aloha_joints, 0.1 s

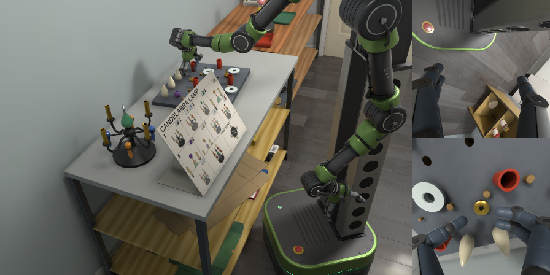R joints 38 33 56 -40 -94 -84, 486 -622 845, 0 1 -100, 71 71 0, 44, tips 0 -31 130, 12 30 131, -12 30 131. L joints 1 -25 71 -1 -109 -1, 20 222 611, -39 0 -92, -92 0 39, 126, tips 0 75 145, 12 -74 147, -12 -74 147. Torso joints 668. Base. Camera 655 1126 1810, -9 -78 -62, -98 18 -7
[0.019, -0.444, 1.242, -0.016, -1.897, -0.014, 1.00, 0.000, 0.075, 0.145, 0.012, -0.074, 0.147, -0.012, -0.074, 0.147, 0.657, 0.570, 0.979, -0.691, -1.639, -1.461, 0.35, 0.000, -0.031, 0.130, 0.012, 0.030, 0.131, -0.012, 0.030, 0.131, 0.668, 0.000, 0.000, 0.000]

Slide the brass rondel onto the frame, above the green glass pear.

[0.019, -0.444, 1.242, -0.016, -1.897, -0.014, 1.00, 0.000, 0.075, 0.145, 0.012, -0.074, 0.147, -0.012, -0.074, 0.147, 0.657, 0.596, 0.830, -0.688, -1.543, -1.382, 0.35, 0.000, -0.031, 0.130, 0.012, 0.030, 0.131, -0.012, 0.030, 0.131, 0.668, 0.000, 0.000, 0.000]
